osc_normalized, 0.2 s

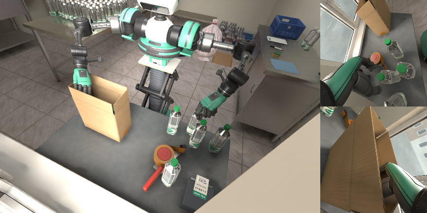R 572 -166 230, 29 -14 -95, 56 83 4, 20, tips 16 28 124, 24 62 125, 4 63 126, -10 43 56, -22 42 51. L 426 445 262, 2 20 -98, -61 78 14, 54, tips 15 -12 124, 24 -81 125, 6 -81 126, -10 -40 66, -21 -39 59. Base. Camera 969 400 792, -66 -23 -72, -41 91 8

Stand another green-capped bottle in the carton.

[-0.001, -0.001, -0.004, 0.000, 0.000, 0.000, 0.89, -0.003, -0.046, 0.025, 0.003, 0.019, 0.009, 0.000, 0.027, 0.015, 0.000, 0.000, 0.000, 0.000, 0.000, 0.000, -0.002, -0.003, -0.037, 0.000, 0.000, 0.000, -0.09, 0.000, -0.018, 0.000, 0.000, 0.016, 0.000, 0.000, 0.018, 0.000, 0.000, 0.000, 0.000, 0.000, 0.000, 0.000, 0.000, 0.000, 0.000]
